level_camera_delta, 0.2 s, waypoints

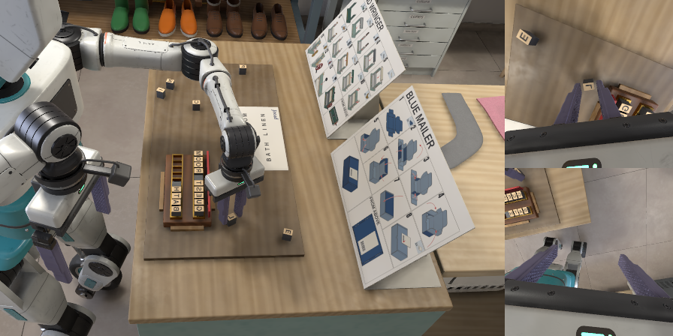R -211 716 420, 0 100 0, -25 0 -97, 128. L 43 969 658, 0 100 -1, -83 0 -56, 32. Base. Camera 1893, 8 76 64, 100 -10 0

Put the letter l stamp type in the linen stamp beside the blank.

R500500500 L500506500500500500486 B500500500
